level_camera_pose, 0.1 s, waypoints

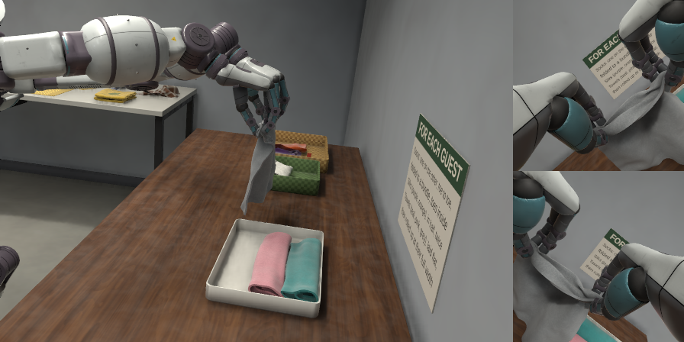R 39 290 1160, 30 95 -5, 95 -30 1, 3, tips 21 43 155, 30 67 155, 5 65 156. L 69 291 1310, 30 95 -6, -89 30 33, 6, tips 22 -39 154, 29 -67 155, 6 -65 155. Base. Camera 1402, 3 33 94, 100 -9 0
R510572540530595495595470501003t500500500i500500500m500500500 L517573577530595494411530533006t500500500i500500500m500500500 B500500500

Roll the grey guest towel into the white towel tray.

R507572530529596495596471501000t502519494i499489496m501492496 L515573567527596495410527533000t501483495i500513495m500505497
